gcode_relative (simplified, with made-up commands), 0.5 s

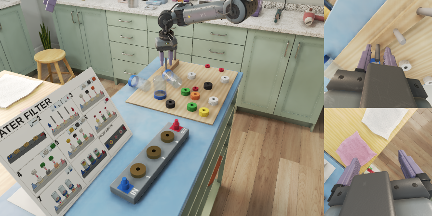R 429 -382 353, 46 -14 -88, -29 -96 0, 94. L 37 -94 68, 0 -1 -100, -86 51 -1, 32. Base. Camera 839 780 638, -54 -61 -58, -74 67 -1

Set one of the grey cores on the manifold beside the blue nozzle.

T2 G91 G1 X0.0 Y0.0 Z0.0 A0.0 B0.0 C0.0 S0.0
